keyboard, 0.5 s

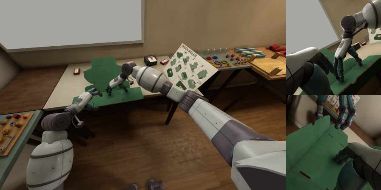R -209 597 532, -4 99 12, -98 -2 -21, 119, tips 21 -11 151, 30 130 153, 5 130 155. L -309 532 392, 23 82 53, -15 56 -81, 75, tips 22 -9 154, 30 -99 155, 6 -109 154. Base. Head -10 50. Camera 618, 0 77 64, 100 0 0

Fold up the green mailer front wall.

R> x2 thumb 1 -1 0 middle 0 2 -1 L> a19 f15 w24 k28 q12 l14 z15 thumb -2 28 -2 index 0 -19 1 middle 0 -6 0
